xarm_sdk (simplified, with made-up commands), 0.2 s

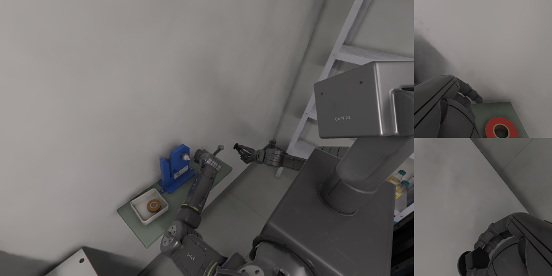R 424 -348 97, 100 0 0, 0 -34 -94, 23, tips 12 21 105, 20 56 105, 6 58 105, -9 36 47, -18 35 43. L 527 -216 63, 10 -70 -70, -99 -15 0, 47, tips 13 2 105, 12 -80 105, 5 -36 62, -9 -34 55, -18 -33 50. Base. Camera 115 325 715, 48 -62 -62, -75 -66 7
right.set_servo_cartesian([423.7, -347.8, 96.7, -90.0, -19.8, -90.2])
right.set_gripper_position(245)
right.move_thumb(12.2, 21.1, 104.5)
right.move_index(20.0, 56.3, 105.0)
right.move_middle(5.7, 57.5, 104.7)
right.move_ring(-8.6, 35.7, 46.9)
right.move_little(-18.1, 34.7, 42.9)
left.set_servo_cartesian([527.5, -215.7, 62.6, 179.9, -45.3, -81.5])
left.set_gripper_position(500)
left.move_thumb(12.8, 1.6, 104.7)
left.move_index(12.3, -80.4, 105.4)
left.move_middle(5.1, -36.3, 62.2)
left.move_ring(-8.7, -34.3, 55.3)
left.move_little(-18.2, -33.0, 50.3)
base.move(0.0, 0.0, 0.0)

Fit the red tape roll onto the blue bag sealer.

right.set_servo_cartesian([423.6, -347.4, 96.9, -90.0, -19.8, -90.2])
right.set_gripper_position(87)
right.move_thumb(13.9, 38.1, 99.5)
right.move_index(18.5, 48.4, 102.6)
right.move_middle(5.1, 49.4, 101.6)
right.move_ring(-8.9, 35.1, 47.4)
right.move_little(-17.8, 34.7, 43.0)
left.set_servo_cartesian([535.0, -218.8, 61.6, 180.0, -45.0, -80.4])
left.set_gripper_position(496)
left.move_thumb(12.8, 1.7, 104.7)
left.move_index(12.4, -79.7, 105.4)
left.move_middle(5.1, -36.2, 62.2)
left.move_little(-18.0, -33.0, 50.4)
